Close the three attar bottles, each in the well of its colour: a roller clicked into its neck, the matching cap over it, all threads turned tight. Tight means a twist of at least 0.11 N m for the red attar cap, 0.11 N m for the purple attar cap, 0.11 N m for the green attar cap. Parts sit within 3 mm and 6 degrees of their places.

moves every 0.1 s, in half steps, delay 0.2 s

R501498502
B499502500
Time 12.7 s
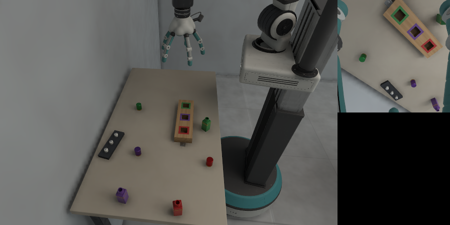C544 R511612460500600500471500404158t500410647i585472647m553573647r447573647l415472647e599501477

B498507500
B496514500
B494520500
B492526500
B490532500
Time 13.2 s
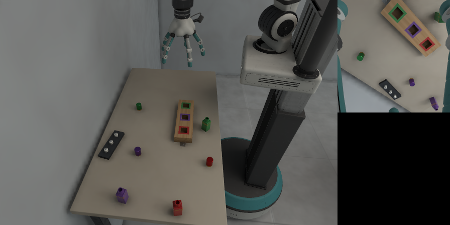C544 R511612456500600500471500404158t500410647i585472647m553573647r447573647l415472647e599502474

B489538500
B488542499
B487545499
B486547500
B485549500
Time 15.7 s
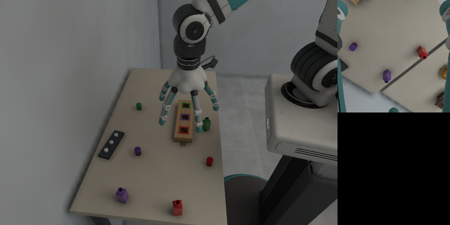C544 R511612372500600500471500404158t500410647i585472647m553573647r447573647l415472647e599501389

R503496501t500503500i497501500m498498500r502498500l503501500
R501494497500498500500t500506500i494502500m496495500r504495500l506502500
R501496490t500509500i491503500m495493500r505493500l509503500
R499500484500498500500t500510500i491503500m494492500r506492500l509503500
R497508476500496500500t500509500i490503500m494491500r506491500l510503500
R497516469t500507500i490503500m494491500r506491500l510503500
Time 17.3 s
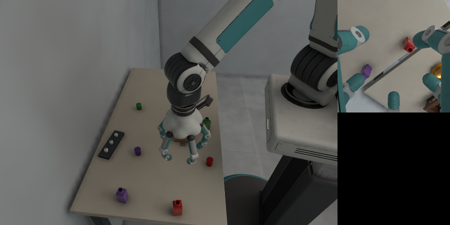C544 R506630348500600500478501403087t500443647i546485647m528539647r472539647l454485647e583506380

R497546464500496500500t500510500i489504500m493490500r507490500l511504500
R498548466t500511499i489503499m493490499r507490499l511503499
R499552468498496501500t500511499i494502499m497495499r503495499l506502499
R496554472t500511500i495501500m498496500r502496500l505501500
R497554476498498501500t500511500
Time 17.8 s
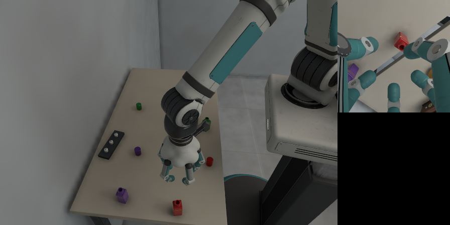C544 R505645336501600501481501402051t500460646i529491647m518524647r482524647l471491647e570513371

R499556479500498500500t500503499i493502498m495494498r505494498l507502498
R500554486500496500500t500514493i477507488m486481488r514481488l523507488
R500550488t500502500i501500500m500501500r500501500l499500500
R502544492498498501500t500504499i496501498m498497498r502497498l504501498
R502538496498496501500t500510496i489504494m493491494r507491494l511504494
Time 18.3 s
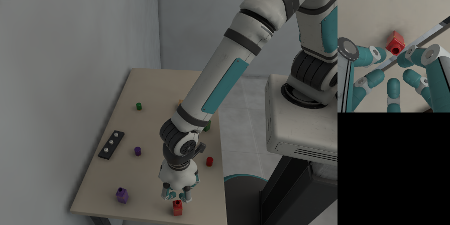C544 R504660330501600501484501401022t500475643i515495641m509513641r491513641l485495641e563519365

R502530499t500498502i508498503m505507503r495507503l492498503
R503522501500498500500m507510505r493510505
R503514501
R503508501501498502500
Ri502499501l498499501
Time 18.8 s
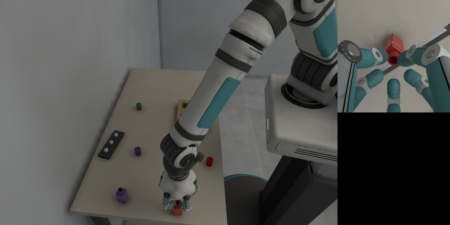C544 R504669329501600500486500401037t500472646i525492646m515521646r485521646l475492646e557525361

hold
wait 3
R504496502
R505496504
hold
hold
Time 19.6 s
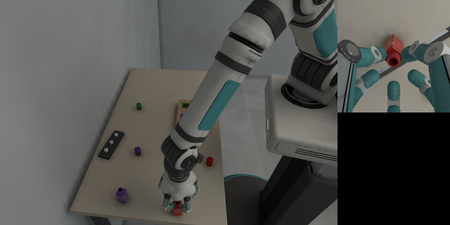C544 R504670329500600501487501401040t500472647i527491647m516522646r484522646l473491647e557525360

hold
R500508500
R499518498
R499524498
R500528500
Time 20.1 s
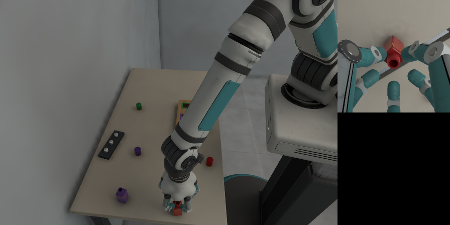C544 R504671329500600501487501401040t500472647i527491647m516522646r484522646l473491647e557526360

R501524502
R501516502
hold
hold
hold
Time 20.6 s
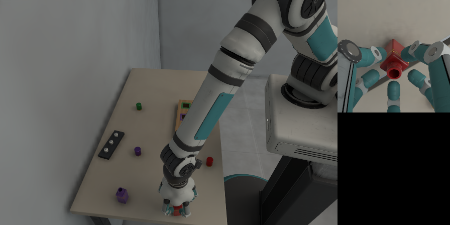C544 R503677329500600501487501401040t500472647i527491647m516522646r484522646l473491647e553530358

R503498501498502501500t500503500i496501500m499498500r502498500l504501500
R503498501500504500500t500505500i495502500m498497500r502497500l505502500
Rt500505500i495502500m498497500r502496500l505502500
Rt500505500i495502500m497497500r502496500l505502500
Rt500505500i495502500m497497500r503497500l505502500
Rt500505500i495502500m497496500r503497500l505502500
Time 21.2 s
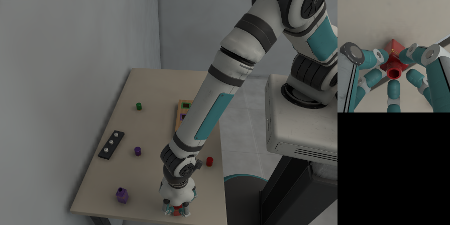C544 R503677329500600501485501401032t500477647i522493647m514520646r486519646l478493647e553530358

Rt500505500i494502500m498496500r503496500l506502500
Rt500505500i494501499m498496500r503496500l506501499
Rt500503500i499500499m497496500r500500499l501500499
Rt500501499i496501498m500499500r501498499l504501498
Rt500505497i490503495m496494496r505493496l510503495
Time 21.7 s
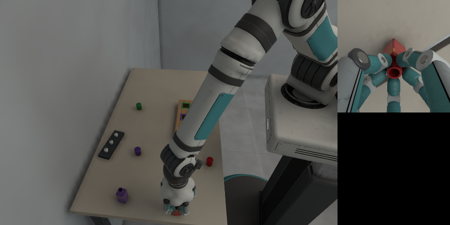C544 R503677329500600501485501401022t500483647i518495648m511515647r488517648l482495648e553530358

Rt500510495i484505492m493489493r509487493l516504492
Rt500513493i480506489m490486490r512484490l520505489
R504498502
R503490505i480507488
R504480510r511484489
R505472530498502501500
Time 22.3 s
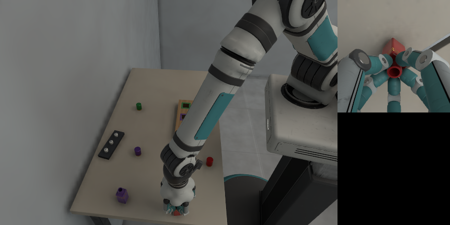C544 R503677329500600501485501401018t500484647i518494648m508513645r489516647l483498647e553530358

R509472556498504501500
R512472580500506500500
R514474598502508499500
R513480605500506500500
R514484606500506500500
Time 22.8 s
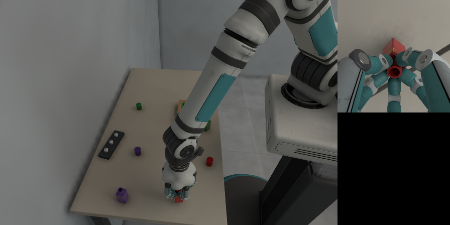C544 R505670343500600500481500402018t500484647i518494648m508512645r489516647l483498647e557522369

R516486608502508499500
R516486608502506499500
R516486608501506502500
R516488608501508502500
R516488608502508499500
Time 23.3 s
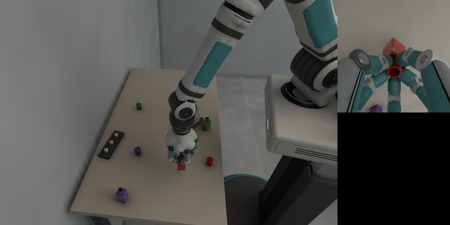C544 R508667373500600500475500403018t500484647i518494648m508512645r489516647l483498647e561516384

R514488606502506499500
R514492606502506499500
R513496605503506501500
R511500590503506501500
R511506571500506500500
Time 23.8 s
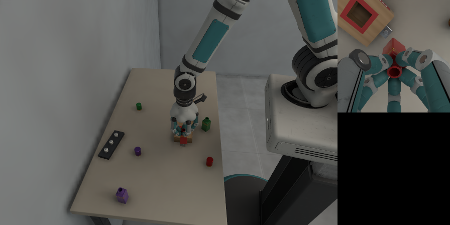C544 R512664403501600500468500405018t500484647i518494648m508512645r489516647l483498647e564514398

R507512545500506500500
R503512524
R503506508503502501500
R502500503
R503498501
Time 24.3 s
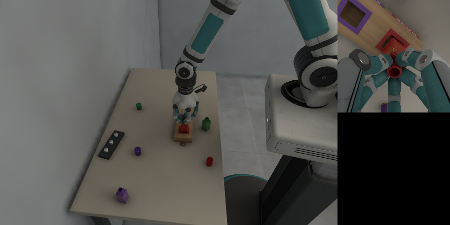C544 R513667416500600500464500407018t500484647i518494648m508512645r489516647l483498647e562516404

hold
hold
R500502500
R497506499500502500500
R499510498
R502510499
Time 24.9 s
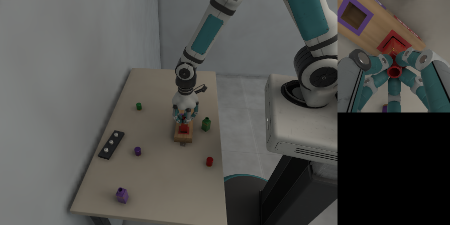C544 R513668416500600501464501407018t500484647i518494648m508512645r489516647l483498647e561516404

R504512502
R504516502
R501518502
R501518502
R504514502
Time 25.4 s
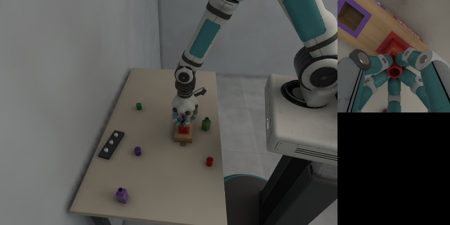C544 R513672416500600501463501407018t500484647i518494648m508512645r489516647l483499647e558519405

R504510502
R501504502
hold
hold
R503500501
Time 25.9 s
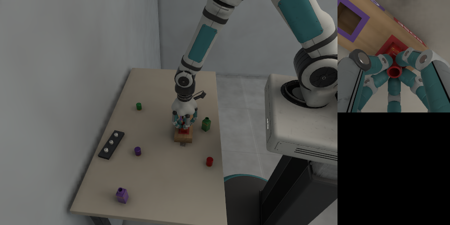C544 R513675416500600501463501407018t500484647i518494648m508512645r489516647l483499647e556521405

hold
R503500501500498500500t500507495i486505491m497493495r507489492l513500492
R503500501500496500500t500499498i496502496m502501500r501497497l502497497
Rt500493500i504499498m506506502r497502499l495495499
R503498501t500493501i505499499m507508503r497504500l494494500
R503490501t500494501i506499500m507508503r497504501l493495501
R501480502500498500500t500498500i503499501m503504501l497498501
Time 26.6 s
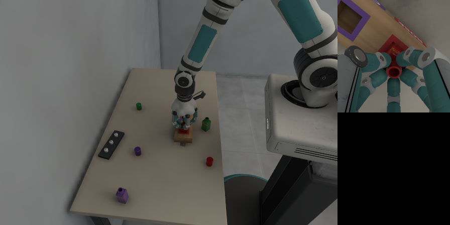C544 R513675416500600501465501406023t500479646i519493646m510515645r488516646l482495645e556521405

R493466500498494501500m500501500
R481460496498492501500
R457470487500488500500
R433484480500484500500m500499500
R415496477500480500500
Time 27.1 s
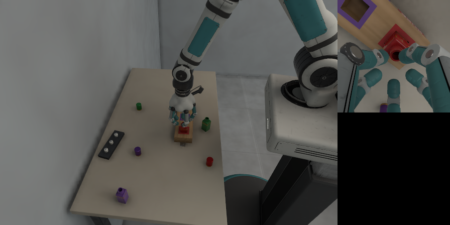C544 R507668415500600500471500404033t500476646i523492647m514520647r486520647l477492647e559518403

R406502474500480500500
R403508473500482500500
R403510473500482500500
R404512475498482501500
R404514475498480501500
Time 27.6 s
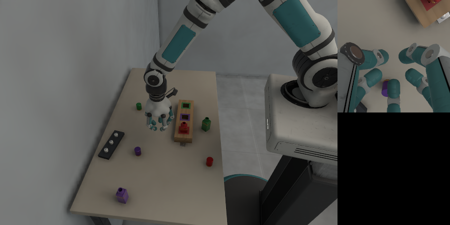C544 R481669407501600501489501401032t500476646i523492647m514519647r486520647l477492647e546528399

R406514474499480503500
R406514474499482503500
R405516472499482503500
R404518475501482502500
R407518475500482500500
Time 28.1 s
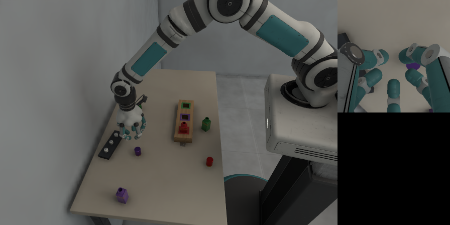C544 R454674400501600500507500400032t500476646i523492647m514519647r486520647l477492647e533546396

R411520475498482501500
R425522481499482503500
R442522487499482503500
R466518491499484503500
R485514495499490503500
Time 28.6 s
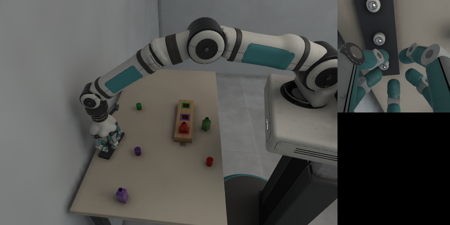C544 R433680394502600500523500403032t500476646i523492647m514519647r486520647l477492647e524568393

R497506499499496503500
R501500502
hold
hold
R503508501t500501500i498501500m499499500r501498500l502501500
R504520500t500505500i495502500m497496500r503496500l505502500
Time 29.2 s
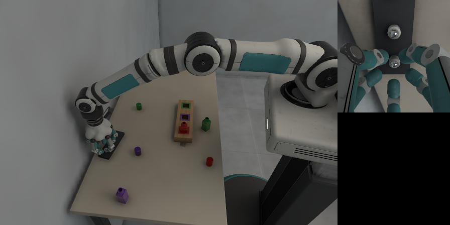C544 R429683393500600500529500404032t500476646i523492647m514519647r486520647l477492647e522578392

R504522500i495502500r503496500
R503516501t500505500i495502500m497496500r503496500l505502500
R503508501t500505500i494502500m497496500r503495500l505502500
Rt500505500i494502500m497496500r503495500l505502500
Rt500505500i494502500m496495500r504495500l505502500
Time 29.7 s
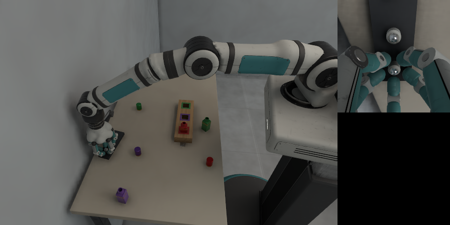C544 R429687392500600500529500404023t500481646i519494647m512516647r488516647l482494647e522581392

Rt500505500i494502499m496495499r504495499l506502499
Rt500501500i498501499m499498499r502498499l502500499
Rt500509494i485505490m491488490r509487490l515505490
Rt500519487i473509479m483478480r517477479l527509479
Rt500525482i465511470m479472472r521471471l534511471
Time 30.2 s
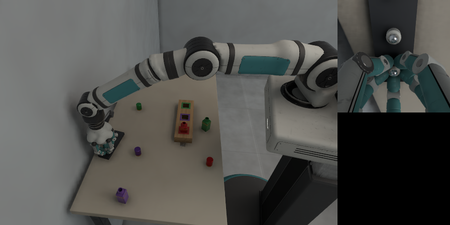C544 R429687392500600500529500404013t500486647i514496648m509512647r491512648l486496647e522582392

R503490501i466511471
R506480501500498500500t500523483i467511472
R519468507
R536462513500496500500
R558460518500494500500
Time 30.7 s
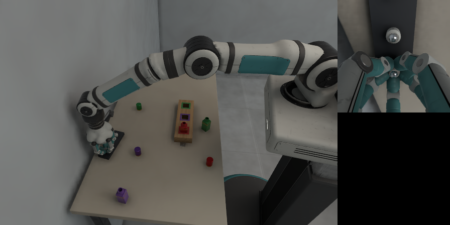C544 R430685392500600500530500405010t500488645i512496646m508510646r492510646l488496646e522576392

R577464521500492500500
R588468523500492500500
R594470526500492500500
R598472529499492498500
R598474529501492497500
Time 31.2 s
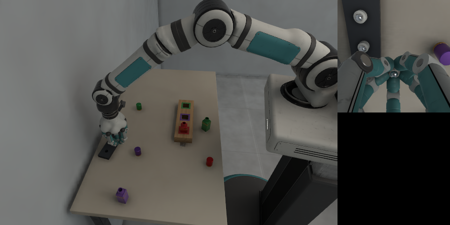C544 R448676398500600500536500407010t500488645i512496646m508510646r492510646l488496646e531549395

R597476527502490499500
R597476527500490500500
R598476529499492498500
R596476530501492497500
R595476528501492497500
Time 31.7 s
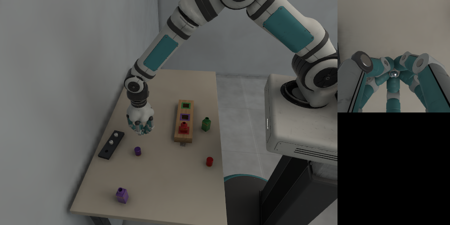C544 R475669405499600500544500410010t500488645i512496646m508510646r492510646l488496646e545529399

R597478527499492498500
R597482527500492500500
R592486527500492500500r522473472l532511473
R579492524499490498500
R564498519501490497500
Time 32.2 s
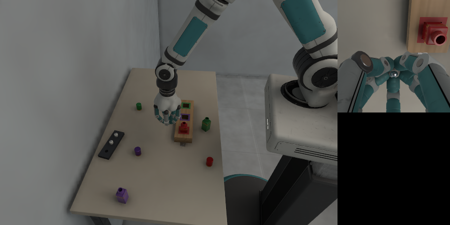C544 R501664413499600500551500414010t500488645i512496646m508510646r492510646l488496646e560517402

R541506512502494499500
R523510507500496500500
hold
hold
R503498501
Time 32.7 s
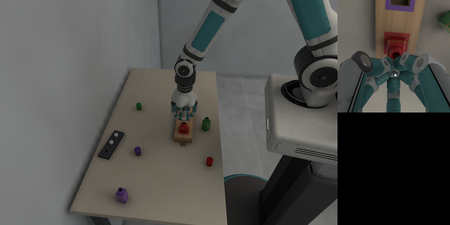C544 R513665416500600500556500417010t500488645i512496646m508510646r492510646l488496646e564515404

hold
R503500501
R504506502
R504512502
R504514502
R501516502
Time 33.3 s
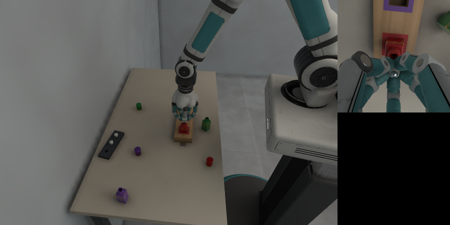C544 R514666417500600500556500417010t500488645i512496646m508510646r492510646l488496646e563516404

R503514501
R503512501
R503512501
R503512501
R503514501
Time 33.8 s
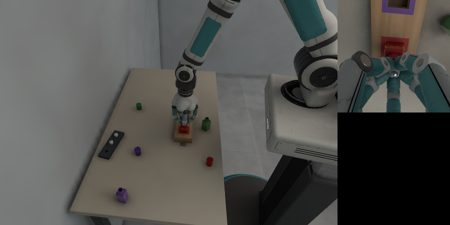C544 R513670417500600500556500417010t500488645i512496646m508510646r492510646l488496646e560517405

R501516502
R503524501
R503530501
R503530501
hold
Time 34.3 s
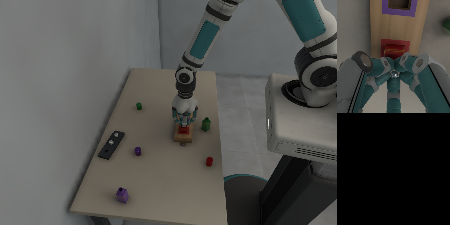C544 R513672417500600500556500417009t500488645i511497645m508510646r493510645l488497646e558519405

R503520501
R503508501
R503496501
R503488501
R503488501
